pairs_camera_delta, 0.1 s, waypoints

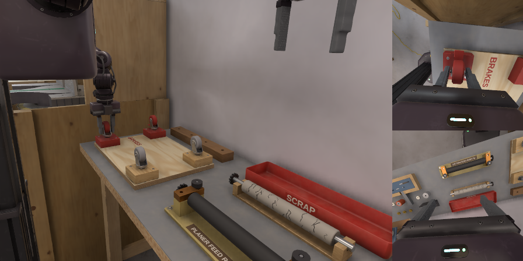R 181 -142 441, -3 95 30, -42 -28 86, 110. L -376 -1 1126, -4 95 30, 82 -14 56, 39. Base. Camera 1285, 3 -95 -30

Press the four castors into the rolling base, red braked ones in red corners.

R: position x=+0 y=+1 z=-1 rotation rx=+0.1 ry=+0.0 rz=+0.0 | L: position x=+0 y=-3 z=-2 rotation rx=-0.2 ry=+0.4 rz=-0.1 grip=+3 | base forward=+0 left=+0 turn_left=+0.0
